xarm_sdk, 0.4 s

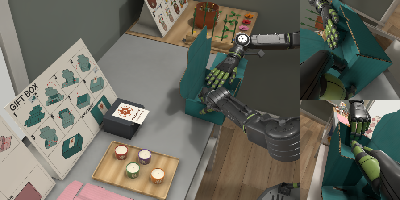R 512 -107 9, -2 44 -90, 28 87 41, 26, tips 53 104 74, 26 140 101, 4 150 106, -17 145 98, -40 124 84. L 552 95 43, 44 -8 -89, 2 100 -8, 3, tips 13 -37 122, 23 -55 124, 8 -56 124, -10 -43 56, -22 -42 51. Base. Camera 364 1099 948, 29 -70 -65, -92 -39 1
right.set_servo_cartesian([512.2, -107.4, 8.8, 155.3, -8.1, 166.0])
right.set_gripper_position(228)
right.move_thumb(52.7, 104.5, 74.1)
right.move_index(26.1, 140.4, 100.8)
right.move_middle(4.3, 149.9, 106.4)
right.move_ring(-17.4, 145.1, 97.6)
right.move_little(-40.4, 124.0, 84.0)
left.set_servo_cartesian([552.3, 94.9, 43.2, -175.0, 26.1, -179.0])
left.set_gripper_position(28)
left.move_thumb(12.6, -37.2, 122.5)
left.move_index(22.6, -55.0, 123.7)
left.move_middle(8.0, -55.8, 123.9)
left.move_ring(-10.1, -43.4, 55.6)
left.move_little(-22.0, -42.1, 50.8)
base.move(0.0, 0.0, 0.0)

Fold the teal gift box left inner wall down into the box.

right.set_servo_cartesian([512.1, -108.0, 6.2, 155.6, -8.4, 166.0])
right.set_gripper_position(226)
right.move_thumb(51.9, 105.1, 74.4)
right.move_index(26.3, 143.2, 97.2)
right.move_middle(4.3, 153.1, 102.2)
right.move_ring(-18.1, 145.1, 97.3)
right.move_little(-39.4, 122.6, 85.0)
left.set_servo_cartesian([549.6, 97.1, 20.0, -179.8, 25.4, -181.2])
left.set_gripper_position(72)
left.move_thumb(12.1, -35.1, 121.9)
left.move_index(23.8, -58.1, 124.2)
left.move_middle(5.1, -59.6, 125.0)
left.move_ring(-10.4, -42.9, 55.7)
left.move_little(-21.6, -42.1, 50.8)
base.move(0.0, -0.2, 0.0)
